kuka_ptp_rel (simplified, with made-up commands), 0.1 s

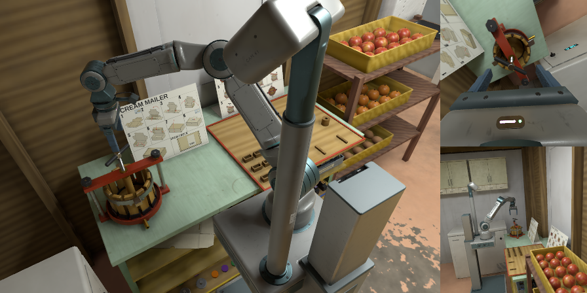R joints -13 38 51 76 -29 79 -4, 475 390 359, 0 0 -100, -92 38 0, 96. Torso joints 562. Base. Camera -379 450 1005, 66 -33 -67, -49 -87 -5

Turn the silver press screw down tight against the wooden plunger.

PTP_REL {A1 2.41, A2 -2.72, A3 1.32, A4 3.31, A5 1.52, A6 -0.82, A7 -0.14}
GRIP(110.0)
